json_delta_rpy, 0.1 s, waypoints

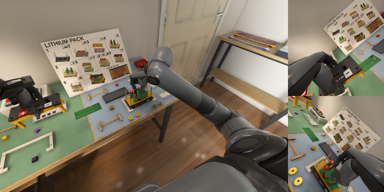R 528 -176 102, 1 -1 -100, 89 46 0, 5, tips 16 31 123, 25 60 124, 6 45 63, -14 43 57. L 513 217 181, 0 1 -100, -99 -14 -1, 54, tips 16 -10 124, 27 -81 125, 6 -81 124, -14 -43 56. Base. Camera 124 -31 504, 63 -27 -73, -40 -92 0

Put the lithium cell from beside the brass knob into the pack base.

{"right": {"position": {"x": -1.4, "y": -0.3, "z": -5.9}, "grip": 0.00, "thumb": {"thumb_x": 1.5, "thumb_y": 8.7, "thumb_z": -2.5}, "index": {"index_x": -1.0, "index_y": -7.1, "index_z": -2.5}, "middle": {"middle_x": 0.0, "middle_y": -1.0, "middle_z": 1.2}, "ring": {"ring_x": 0.1, "ring_y": 0.0, "ring_z": -0.1}}, "left": {"position": {"x": 0.0, "y": -0.1, "z": 0.7}, "rotation": {"roll": -0.1, "pitch": -0.5, "yaw": -0.3}, "grip": 0.41, "thumb": {"thumb_x": 2.4, "thumb_y": -22.0, "thumb_z": -3.0}, "index": {"index_x": 0.0, "index_y": 10.1, "index_z": -1.0}, "middle": {"middle_x": 0.0, "middle_y": 11.2, "middle_z": -2.8}, "ring": {"ring_x": 0.1, "ring_y": -0.1, "ring_z": 0.0}}, "base": {"forward": 0.1, "left": 0.0, "turn_left": 0.0}}
